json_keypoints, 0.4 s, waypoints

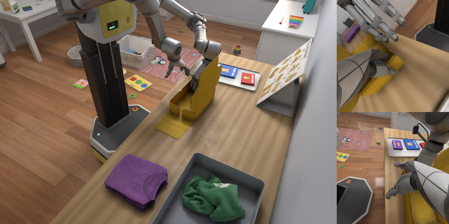R 418 80 893, -37 -20 -91, 23 93 -29, 104, tips 14 27 138, 37 142 118, 5 155 120, -14 147 108. L 532 214 796, 4 22 -97, 12 97 22, 4, tips 21 -62 131, 27 -84 132, 5 -80 138, -15 -73 131. Base. Camera 1130 -756 1633, -48 55 -68, 75 66 0
{"right": {"points": [461.6, 103.2, 1002.3, 403.6, 22.2, 911.2, 431.9, 137.1, 875.0], "thumb": [14.4, 27.3, 137.8], "index": [37.3, 141.6, 117.9], "middle": [5.2, 155.3, 119.9], "ring": [-13.7, 147.2, 108.4]}, "left": {"points": [527.0, 187.3, 912.6, 533.5, 225.3, 798.3, 530.7, 202.2, 793.0], "thumb": [20.7, -62.2, 131.1], "index": [26.9, -84.3, 131.9], "middle": [5.4, -80.1, 138.1], "ring": [-14.7, -72.9, 131.2]}, "base": [0.0, 0.0, 0.000]}

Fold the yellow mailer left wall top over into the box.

{"right": {"points": [463.2, 103.7, 1001.3, 412.1, 51.2, 901.4, 426.3, 108.9, 883.1], "thumb": [29.6, 101.2, 104.7], "index": [29.0, 154.1, 104.9], "middle": [4.9, 165.9, 109.9], "ring": [-18.9, 155.3, 106.5]}, "left": {"points": [528.4, 188.2, 897.0, 533.2, 228.1, 783.5, 531.0, 208.9, 778.4], "thumb": [26.1, -88.5, 116.0], "index": [26.0, -72.8, 130.7], "middle": [5.2, -69.2, 136.2], "ring": [-13.3, -66.6, 130.4]}, "base": [0.2, 0.0, 0.000]}
